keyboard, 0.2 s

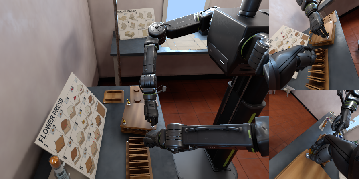R 87 651 582, 0 100 0, 11 0 -99, 5, tips 12 29 104, 20 47 106, 6 47 105, -9 36 47, -18 35 43. L 78 614 416, 0 100 0, 60 0 -80, 0, tips 28 -66 79, 24 -93 101, 4 -33 54, -8 -32 50, -18 -31 46. Base. Camera 736, 0 61 79, 100 0 0

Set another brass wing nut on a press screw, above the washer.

R> a1 f3 x5
